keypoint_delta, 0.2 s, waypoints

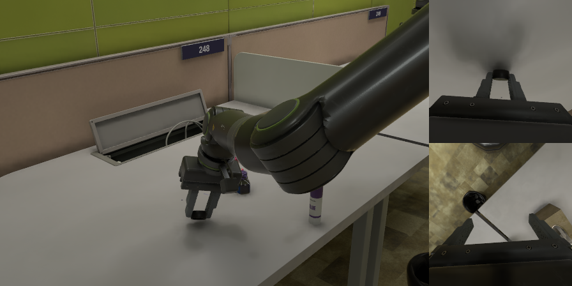R 494 264 1094, 0 100 0, -99 0 -13, 110. L -45 467 806, -27 94 21, -95 -22 -23, 30. Camera 1316, -1 37 93, 100 3 0

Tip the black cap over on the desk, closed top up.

R500500500499500501499500501 L519536453471451573450434599
